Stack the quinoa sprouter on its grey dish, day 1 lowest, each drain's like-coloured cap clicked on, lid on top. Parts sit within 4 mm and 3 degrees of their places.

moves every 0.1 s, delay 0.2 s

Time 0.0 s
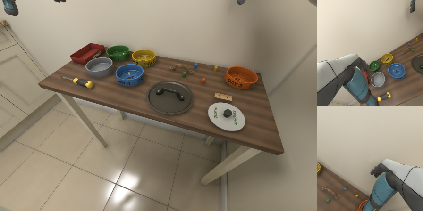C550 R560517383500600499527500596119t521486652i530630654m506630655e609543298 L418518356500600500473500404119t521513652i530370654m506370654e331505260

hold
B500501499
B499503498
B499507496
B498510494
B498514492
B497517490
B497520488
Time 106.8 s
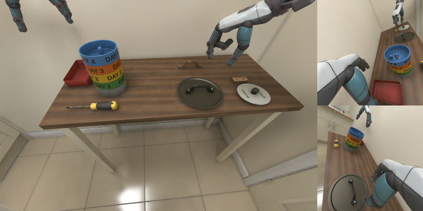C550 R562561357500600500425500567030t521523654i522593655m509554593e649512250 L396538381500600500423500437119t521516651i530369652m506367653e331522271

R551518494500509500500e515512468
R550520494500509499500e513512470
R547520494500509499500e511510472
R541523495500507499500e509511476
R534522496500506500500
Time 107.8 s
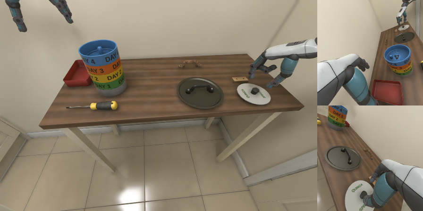C550 R600580353500600500443500582030t521523654i522593655m509554593e659523228 L396538381500600500423500437119t521516651i530369652m506367653e331522271

hold
hold
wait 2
R499503499
R499506498
R500511498
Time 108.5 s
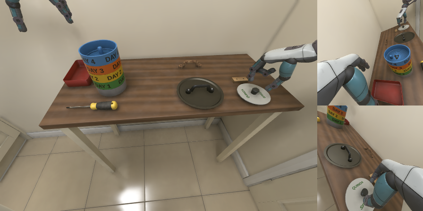C550 R601582353500600500443500582030t521523654i522593655m509554593e660524228 L396538381500600500423500437119t521516651i530369652m506367653e331522271

R500514499t500505500i500498500
R500514500t501508500i501495500e500500500
R500512500t500508500
R500508500t500506500i501495500
R500506500t500505499i500495500
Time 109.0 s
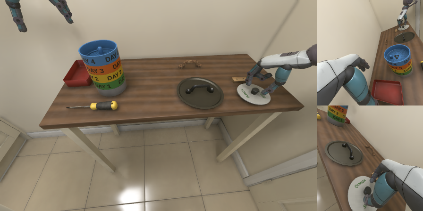C550 R601589352501600500443500582024t522528654i522590655m509554593e660525227 L396539381500600500423500437119t521516651i530369652m506367653e331522271

R500502500t500505499i500495500
Ri500495500
Rt500503500i501495500
Ri501495500
Rt500502500i501495500
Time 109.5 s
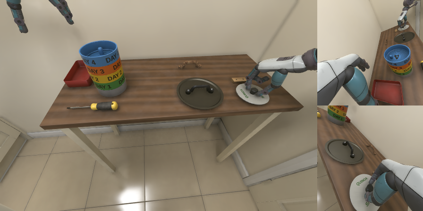C550 R601591352500600500443500582012t522535653i523582655m509554593e660526228 L396539381500600500423500437119t521516651i530369652m506367653e331522271

Rt500500499i500498500
Rt500505499i500495499m500500498
Rt501509498i501492498m500499496
Rt501510498i501491497
Rt501511498i502490497m500500496
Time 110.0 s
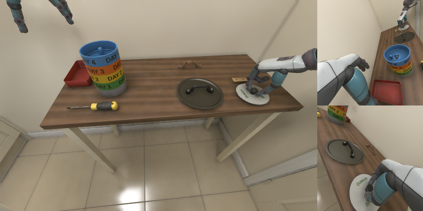C550 R601591352500600500443500582010t522537653i523579655m509554590e660526228 L396539381500600500423500437119t521516651i530369652m506367653e331522271

R500499500m500500496
R500495500m500500496
R499489500m500500496
R495479501
R489471501500498500500m500500496
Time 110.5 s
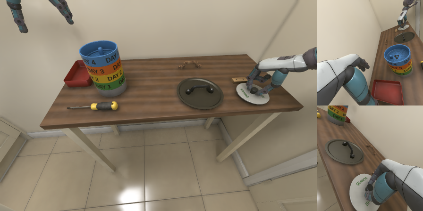C550 R600588352500600500443500582009t522537653i524579655m509554584e660526227 L396539381500600500423499437119t521516651i530369652m506367653e331522271

R477466502500495500500
R466464503500494500500m500500497e494484517 Le500500499
R458466504499492500500m500501498e491481523
R455470503499491500500e490484525
R452474504500491500500e489485526
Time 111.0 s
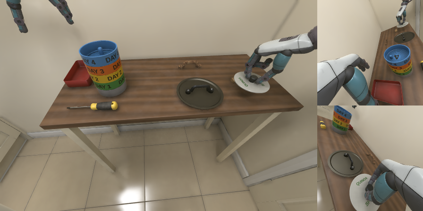C550 R587571353501600500436500577009t522537653i524579655m509554580e657519234 L396538381499600500423499437119t521516651i530369652m506367653e331522271

R451477504500491501500m500501499e487488529
R450478504500491501500e485488531 L500500500
R449480504500490500500e483487532
R448480505500490500500e481486533
R448483504499490501500e480489533
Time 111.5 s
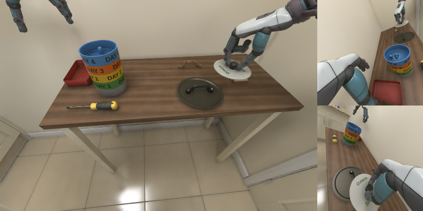C550 R561559355501600500424500565010t522537653i524579655m509556579e650511249 L396538381499600500423499437119t521516651i530369652m506367653e331522271

R449483504500490501500e478489533
R449485504500490500500e477491533
R448485504500490500500e475491533
R447485505500490501500e472491534
R447486505500490501500e470490533
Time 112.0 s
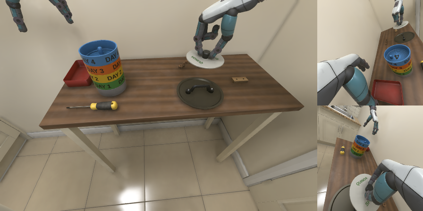C550 R533550357501600500413501550010t522537653i524579655m509556579e637505268 L396538381499600500423499437119t521516651i530369652m506367653e331522271

R447486505500490500500
R447488503500490500500
R447488504501490501500e465495531
R448488505501490501500e462493530
R447488504500490500500e460494529
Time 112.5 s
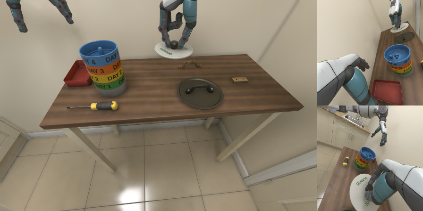C550 R502542359500600500405500531010t522537653i524579655m509556579e619501285 L396538381499600500423499437119t521516651i530369652m506367653e331521271

R447488504500490500500e459497528
R447489504500490501500e457498527
R447490504500490501500e455497525
R447490504501490500500e453498523
R447491504501490500500e450499522
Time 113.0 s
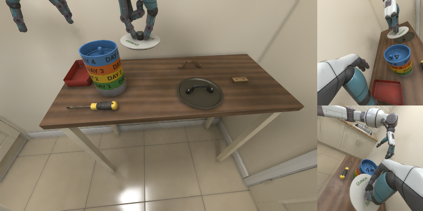C550 R477537361500600499401500514010t522537653i524579655m509556579e596499300 L396538381499600500423499437119t521516651i530369652m506367653e331522271

R448492504500491500500e451501519
R453493504500492501500e455499515
R460496503501492501500
R469497502501494500500
R476500502500495500500
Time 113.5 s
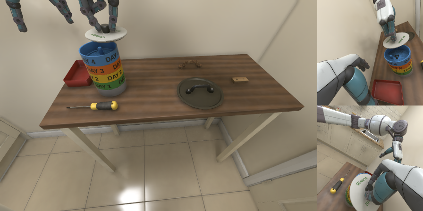C550 R451533363500600500400500498010t522537653i524579655m509556579e571499309 L396538381500600500423499437119t521516651i530369652m506367653e331522271

R484501502t502510498i501490498
R491503501
R497501500501499500500
hold
hold
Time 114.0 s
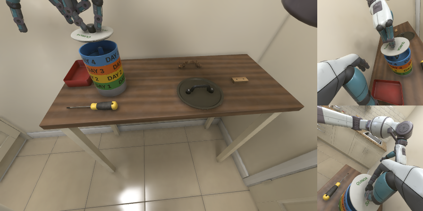C550 R443534364500600500400500492010t522537653i524580655m509556579e562501312 L396539381500600500423499437119t521516651i530369652m506367653e331522271

hold
hold
R501502500
R501504500e503497498
R501508500501500499500e502499499
R500512500e502502500
